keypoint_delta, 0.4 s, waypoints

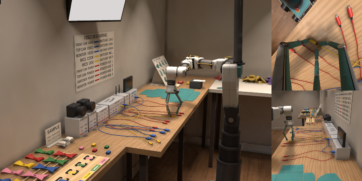R 251 682 2292, 1 100 0, -100 1 7, 41, tips 0 -40 200, 17 10 200, -17 10 200. Base. Camera 717, 0 22 98, 100 0 0

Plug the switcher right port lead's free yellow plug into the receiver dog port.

R501520499505499497497499503t500500500i500500499m500500500 B500500500
